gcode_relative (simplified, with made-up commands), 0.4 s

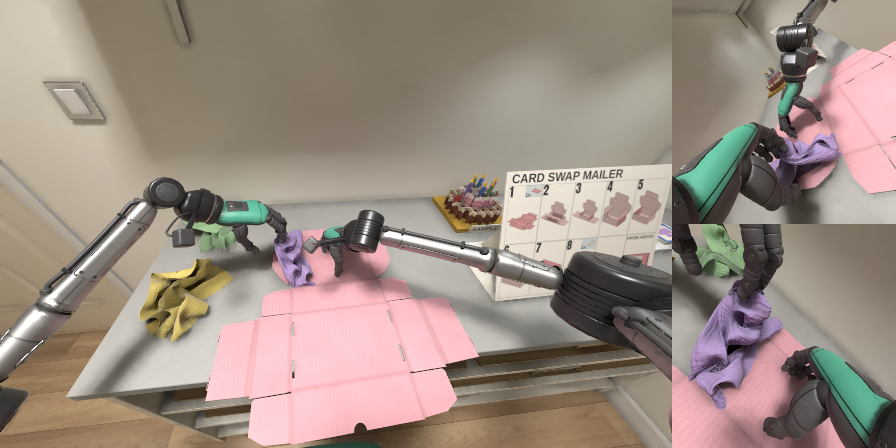R 539 -44 18, 1 8 -100, 97 26 3, 72, tips 15 4 124, 21 90 125, 4 92 126, -13 91 122, -28 93 108. L 533 109 103, 10 -19 -98, -31 93 -21, 48, tips 15 -16 125, 22 -79 125, 4 -77 125, -12 -78 122, -28 -81 110. Base. Head -6 33. Camera 145 -9 490, 75 -8 -66, -10 -99 1

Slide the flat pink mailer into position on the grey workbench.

T1 G91 G1 X0.0 Y0.0 Z0.0 A0.0 B0.0 C0.0 S68.7
T1 M100 (middle) -0.9 -0.9 -0.3
T2 G91 G1 X6.0 Y10.9 Z1.5 A-4.7 B-0.5 C-4.8 S46.3
T2 M100 (index) -0.6 2.3 -0.8
